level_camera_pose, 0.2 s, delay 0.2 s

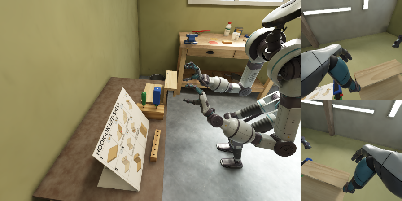R 297 588 1101, -96 1 -29, -1 -100 0, 101, tips 21 -3 153, 30 118 155, 5 119 154. L 255 589 819, -84 0 55, 1 100 0, 100, tips 21 2 153, 30 -118 155, 6 -119 155. Base. Camera 727, 1 62 78, 100 -1 0
R574647525404501471499400500101t500500500i500500500m500500500 L564647455416500555501600500100t500500500i500500500m500500500 B500500500

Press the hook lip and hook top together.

R584643528404501471499400500101i500501500 L573643449416500555500600500100i500499500
